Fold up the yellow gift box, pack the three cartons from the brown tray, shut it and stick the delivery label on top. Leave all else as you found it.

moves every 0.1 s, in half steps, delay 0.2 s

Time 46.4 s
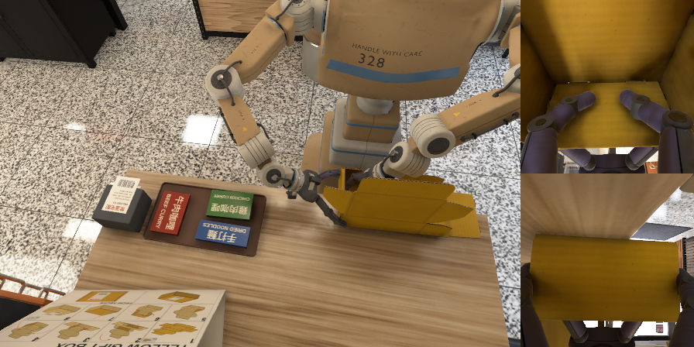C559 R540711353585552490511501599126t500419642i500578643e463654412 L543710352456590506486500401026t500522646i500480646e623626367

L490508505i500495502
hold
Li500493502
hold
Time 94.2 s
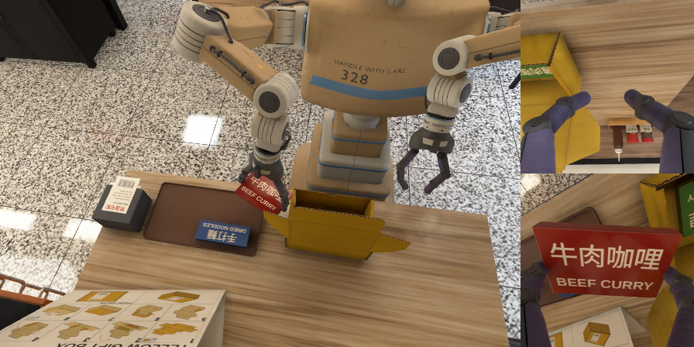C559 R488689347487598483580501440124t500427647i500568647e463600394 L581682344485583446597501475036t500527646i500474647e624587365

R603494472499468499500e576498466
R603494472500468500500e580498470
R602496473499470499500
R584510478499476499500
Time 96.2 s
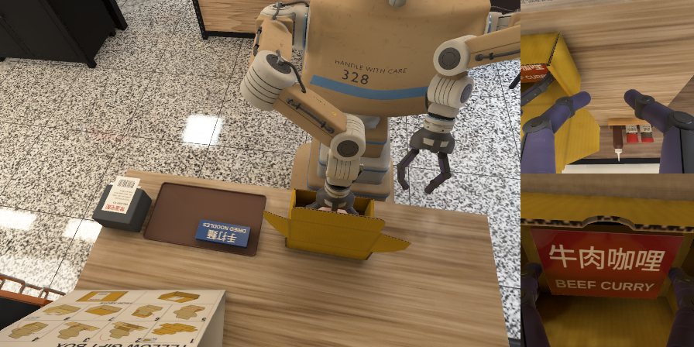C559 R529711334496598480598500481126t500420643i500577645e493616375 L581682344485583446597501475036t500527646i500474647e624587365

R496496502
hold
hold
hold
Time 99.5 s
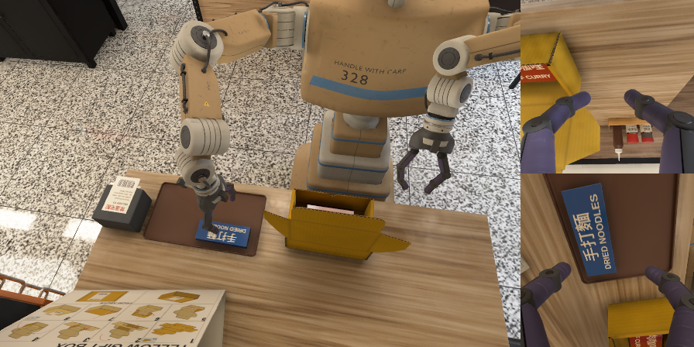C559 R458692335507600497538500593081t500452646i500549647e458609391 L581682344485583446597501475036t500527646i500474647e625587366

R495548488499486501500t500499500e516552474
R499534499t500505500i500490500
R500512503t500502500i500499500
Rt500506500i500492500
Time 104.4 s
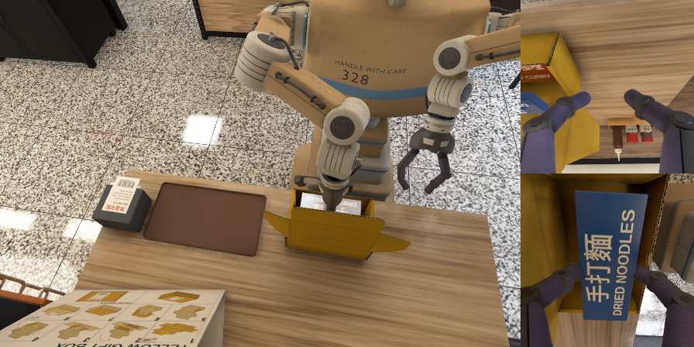C559 R530689335505600499520500598052t500466645i500534646e491607378 L581682344485583446597501475036t500527646i500474647e624587366

R500566500
R499554501
R499540501t500513498i500481496
R499520501t500504499i500493499
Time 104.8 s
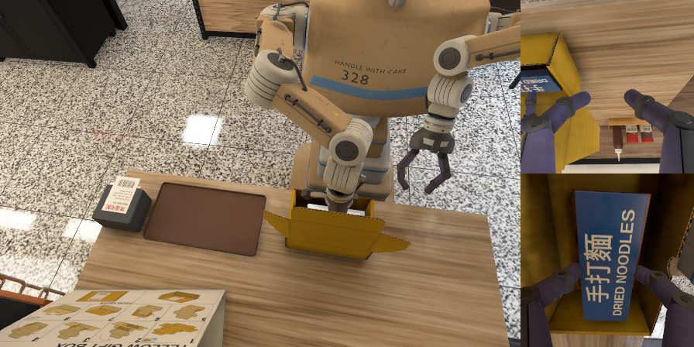C559 R532704334505600499519500598052t500466645i500534646e495617374 L581682344485583446597501475036t500527646i500474647e624587366

R500506503t500499500i500501500
R500500503t500497500i500503500
Rt500495500i500505500
Rt500494500i500506500
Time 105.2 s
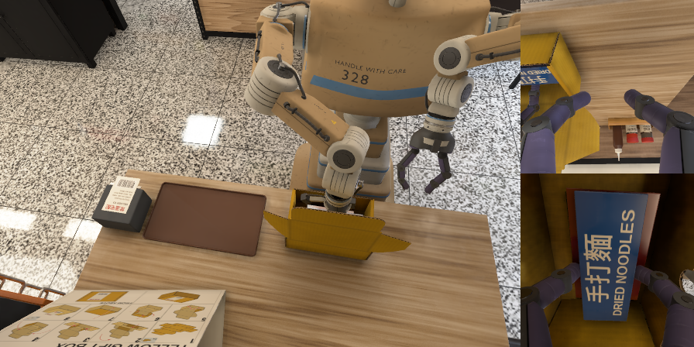C559 R532707334505600499519500598056t500464646i500536646e495619374 L581682344485583446597501475036t500527646i500474647e624587365

Rt500496500i500504500
hold
hold
R497498503
hold
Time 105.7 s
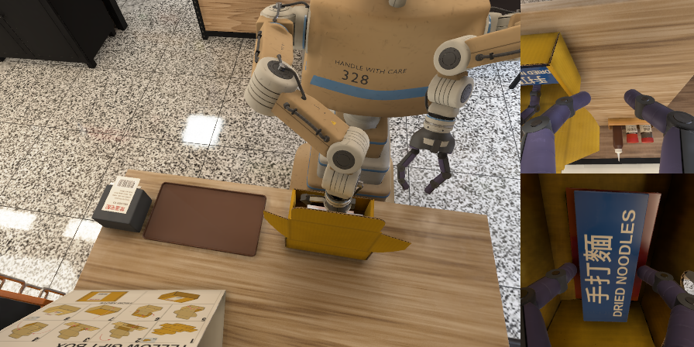C559 R532707334505600499519500598066t500458646i500541646e495619374 L581682344485583446597501475036t500527646i500474647e624587365

hold
R499496501
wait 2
R500476506e507482504
R502452507
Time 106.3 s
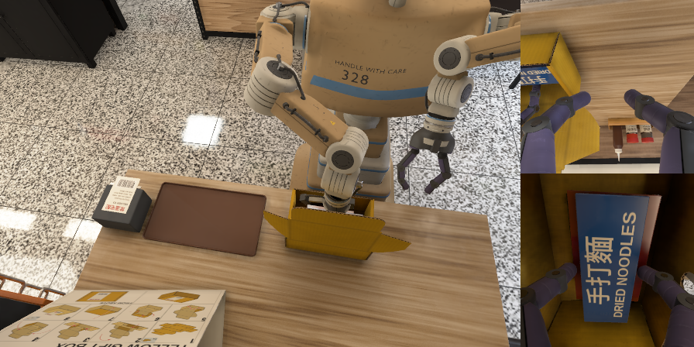C559 R531707333505600499519500598066t500458646i500541646e495619374 L581682344485583446597501475036t500527646i500474647e624587365

R500440508
R501442511
R502434513
R502430515
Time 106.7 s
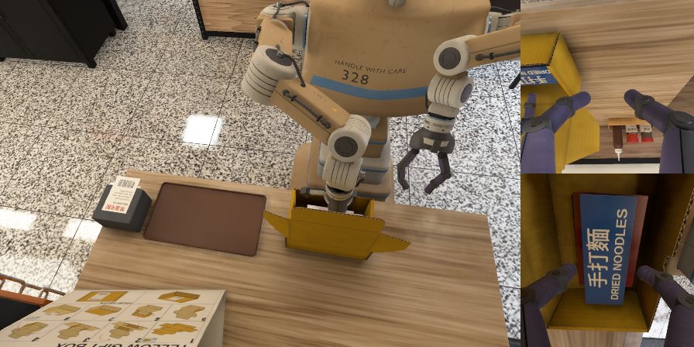C559 R532698334506600499519500598066t500458646i500541646e494613375 L581682344485583446597501475036t500527646i500474647e624587365

R502454513
hold
hold
hold
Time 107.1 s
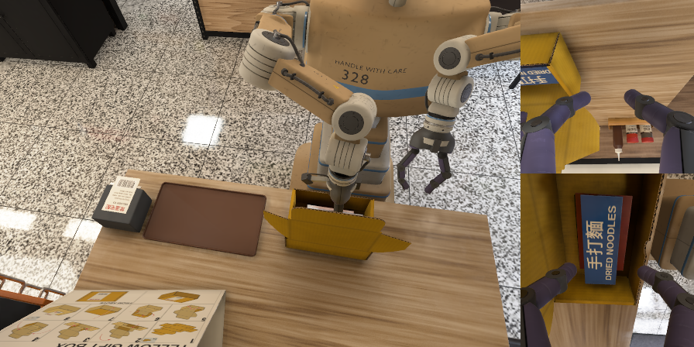C559 R532687337506600499519500598066t500458646i500541646e494606378 L581682344485583446597501475036t500527646i500474647e624587365

hold
B499499500
B494493500
B484483499
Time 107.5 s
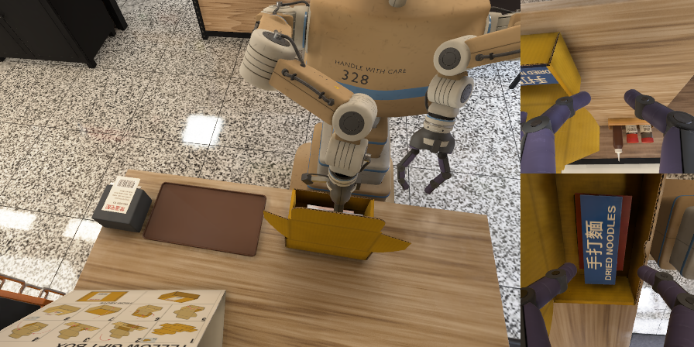C559 R532687336505600499519500598066t500458646i500541646e494606378 L581682344485583446597501475036t500527646i500474647e624587365

B474473498
B468466498
B465463498
B469467498
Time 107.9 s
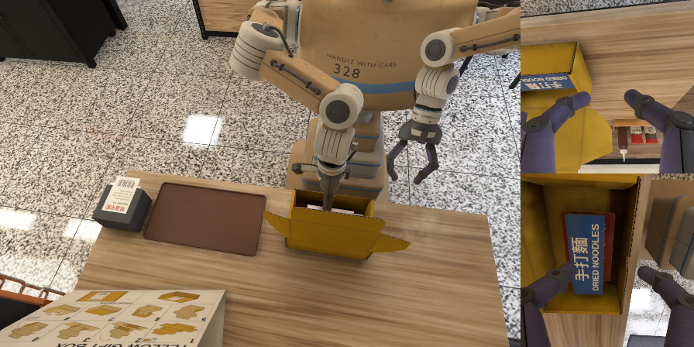C559 R523687348505600499520500598066t500458646i500541646e484606391 L572682356485583446597501475036t500527646i500474647e615587377

B476475498
B486486499
hold
hold
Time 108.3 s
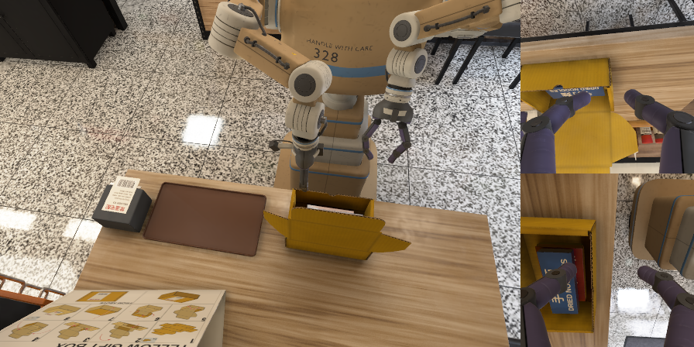C559 R514687361506600499520500598066t500458646i500541646e477606401 L563682368485583446597501475036t500527646i500474647e608587387

hold
hold
hold
hold
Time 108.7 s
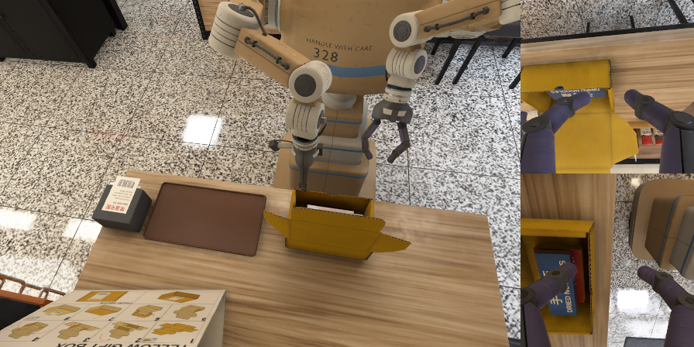C559 R514688361505600499520500598066t500458646i500541646e476606403 L563682368485583446597501475036t500527646i500474647e607587389

hold
R477472487490504481500t500501500i500499500 L515488465496522504500t500502500i500498500
R453446471480508463500t500505500i500492500 L530478428492542512500
R443434465475510453500i500495500 L539474411489550515500
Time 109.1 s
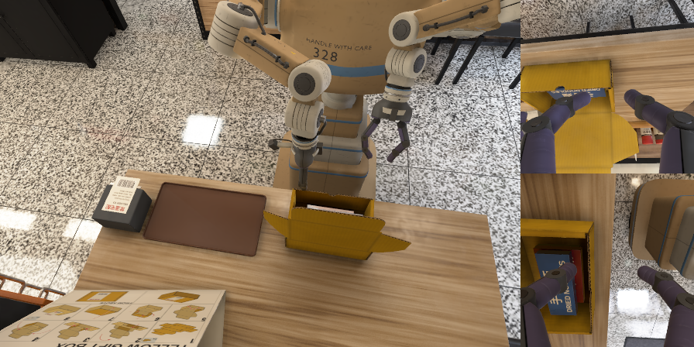C559 R514687361507600498520500598066t500458646i500541646e476606403 L563682368483583446596501472036t500527646i500474647e607587389

R444434466475510453500t500505500i500495500 L542474408488550513500
R444436469475508453500t500505500i500496500 L540474410488550513500
R446438465473508452500t500503500i500494500 L540474410487552515500
R451442462475508453500t500509499i500485498 L535474410485552516500e590570532
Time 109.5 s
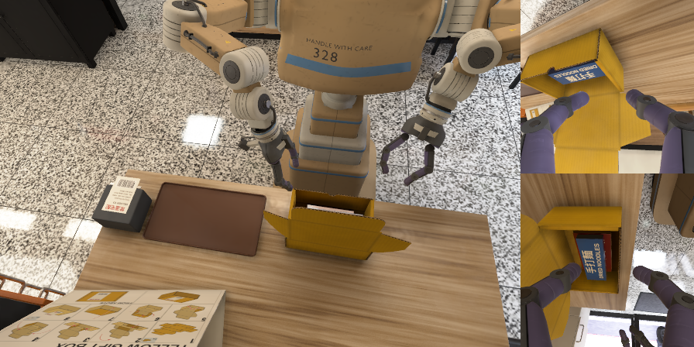C559 R503673352538590479529510595055t500464646i500536646e449607412 L570677348458577452580507440040t500529646i500472647e646601382

R459448458475506450500t500504500i500496500 L526476411484550518500
R472454456473502452500t500504501i500497501 L511478419481548518500
R482462451473500455500t500501501i500499501 L500482428477546520500
R490468448472498453500t500506499i500490498 L488486433474544523500
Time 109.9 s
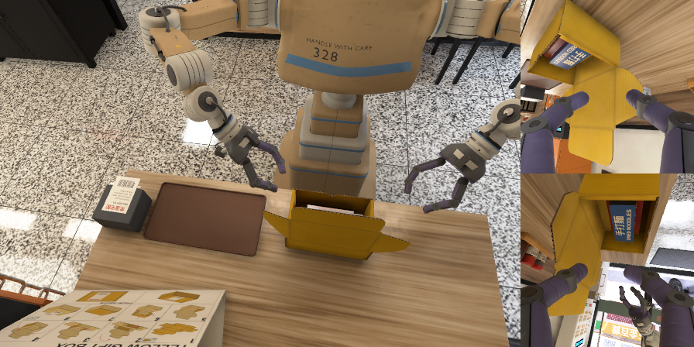C559 R494661343564567462538516591039t500471645i500526646e431616423 L576672330434566465552507415040t500529646i500472647e667617388

R499472448472498453500t500503499i500496499 L478488437475540525500
R501472448470498452500t500501500i500502500 L473490441475540525500
R501474450473498455500t500498501 L472490448476536524500
R503486470483498471500 L481494470484522515500
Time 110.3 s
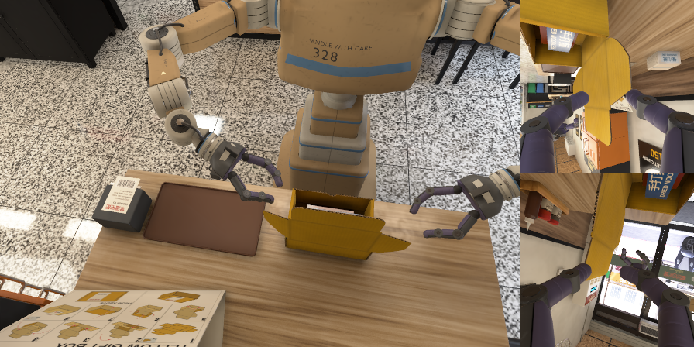C559 R493653331581534453543520588030t500475645i500521645e427630424 L572669315415549480522497402040t500529646i500472647e662624382

Ri500502501 L494496492493508507500
R504496504
hold
hold
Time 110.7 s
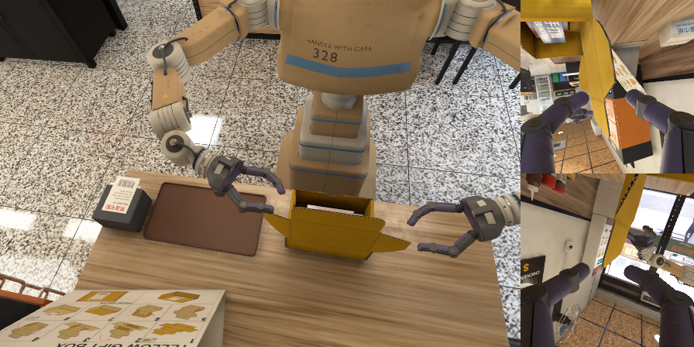C559 R493651325586515451545522586037t500473646i500526646e429639421 L569668310409539488508489401040t500529646i500472647e653630376

hold
R503498503 L497498503
R503498503 L496498504
hold
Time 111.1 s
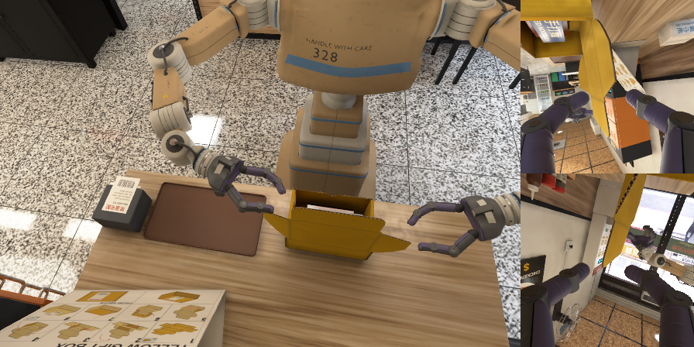C559 R493651325586514451545522586037t500473646i500527647e429639421 L569668310409539488508489401040t500529646i500472647e653630376

hold
hold
R518500495497500500500t500502499i500497499 L490506502t500498499i500503499
R533504487t500507498i500489497 L480516498t500494499i500508498
R541506481496500502500t500505500i500495500 L476522497t500495500i500505500
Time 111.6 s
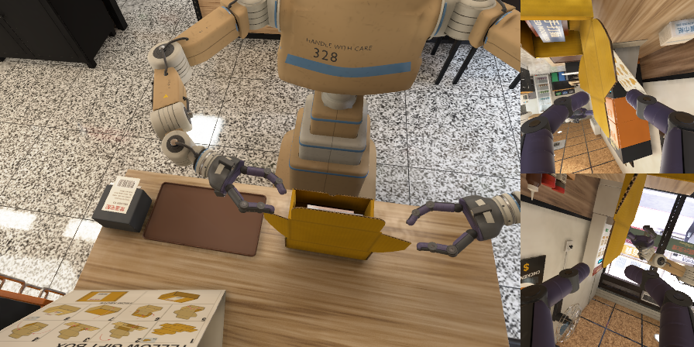C559 R493651325586514451545522586037t500473646i500527647e429639420 L569668310409539488509489401040t500529646i500472647e653630376

R540504482i500497501 L476522500t500499501i500500501
R539504484497500503500t500502501i500498501 L477522501t500494499i500509498
R537504485t500504500i500496500 L477518501t500499500i500501500
R522500490t500504500i500495500 L486510501t500494498i500509498
